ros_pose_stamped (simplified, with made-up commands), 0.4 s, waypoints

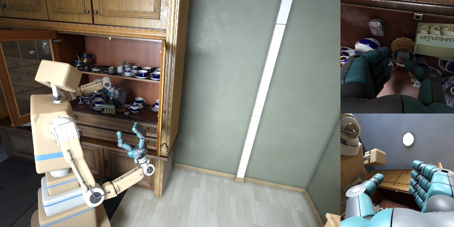R 376 -260 1026, -32 33 89, 80 -42 44, 79, tips 0 -54 180, 43 51 184, 14 51 184, -14 51 184, -43 51 184. L 600 530 888, 50 21 -84, -71 66 -26, 43, tips 0 36 180, 43 -33 184, 14 -33 184, -14 -33 184, -43 -33 184. Camera 13 -1235 1618, 50 76 -41, 85 -53 6
right_pose: {position: {x: 0.3758, y: -0.2596, z: 1.0255}, orientation: {x: 0.055, y: -0.229, z: -0.840, w: 0.488}}
right_gripper: {position: 0.0792}
right_thumb: {thumb_x: 0.0000, thumb_y: -0.0536, thumb_z: 0.1799}
right_index: {index_x: 0.0427, index_y: 0.0514, index_z: 0.1835}
right_middle: {middle_x: 0.0142, middle_y: 0.0514, middle_z: 0.1835}
right_ring: {ring_x: -0.0142, ring_y: 0.0514, ring_z: 0.1835}
right_little: {little_x: -0.0427, little_y: 0.0514, little_z: 0.1835}
left_pose: {position: {x: 0.5998, y: 0.5302, z: 0.8878}, orientation: {x: -0.413, y: 0.866, z: -0.016, w: 0.283}}
left_gripper: {position: 0.0428}
left_thumb: {thumb_x: 0.0000, thumb_y: 0.0360, thumb_z: 0.1802}
left_index: {index_x: 0.0427, index_y: -0.0326, index_z: 0.1836}
left_middle: {middle_x: 0.0142, middle_y: -0.0326, middle_z: 0.1836}
left_ring: {ring_x: -0.0142, ring_y: -0.0326, ring_z: 0.1836}
left_little: {little_x: -0.0427, little_y: -0.0326, little_z: 0.1836}

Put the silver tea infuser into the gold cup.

right_pose: {position: {x: 0.3758, y: -0.2598, z: 1.0256}, orientation: {x: 0.056, y: -0.229, z: -0.840, w: 0.488}}
right_gripper: {position: 0.0800}
right_thumb: {thumb_x: 0.0000, thumb_y: -0.0542, thumb_z: 0.1799}
right_index: {index_x: 0.0427, index_y: 0.0512, index_z: 0.1836}
right_middle: {middle_x: 0.0142, middle_y: 0.0517, middle_z: 0.1836}
right_ring: {ring_x: -0.0142, ring_y: 0.0514, ring_z: 0.1825}
right_little: {little_x: -0.0427, little_y: 0.0512, little_z: 0.1836}
left_pose: {position: {x: 0.5782, y: 0.5140, z: 0.9331}, orientation: {x: -0.438, y: 0.849, z: -0.001, w: 0.296}}
left_gripper: {position: 0.0431}
left_thumb: {thumb_x: 0.0000, thumb_y: 0.0357, thumb_z: 0.1807}
left_index: {index_x: 0.0427, index_y: -0.0327, index_z: 0.1836}
left_middle: {middle_x: 0.0142, middle_y: -0.0327, middle_z: 0.1836}
left_ring: {ring_x: -0.0142, ring_y: -0.0327, ring_z: 0.1836}
left_little: {little_x: -0.0427, little_y: -0.0327, little_z: 0.1836}
